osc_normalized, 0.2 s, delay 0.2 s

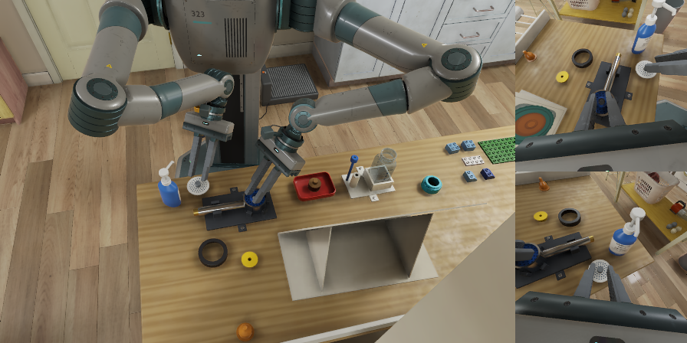R 427 -56 49, 58 -21 -79, -34 -94 0, 29. L 502 103 65, 35 -45 -82, -79 -62 0, 22. Camera 1078 101 933, -60 1 -80, -1 100 2

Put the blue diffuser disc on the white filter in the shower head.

[0.000, 0.000, 0.000, 0.000, 0.000, 0.000, 0.55, 0.001, -0.003, -0.011, 0.000, 0.000, 0.000, 1.00]
